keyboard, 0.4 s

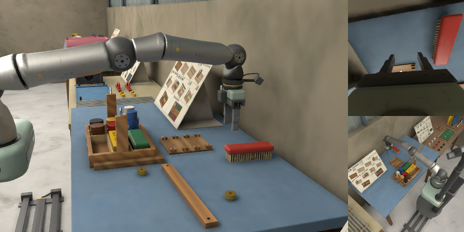R 190 364 1152, 0 100 0, 21 0 -98, 63. Base. Camera 441, 0 28 96, 100 0 0

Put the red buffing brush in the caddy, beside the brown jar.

B 0 -60 0.0
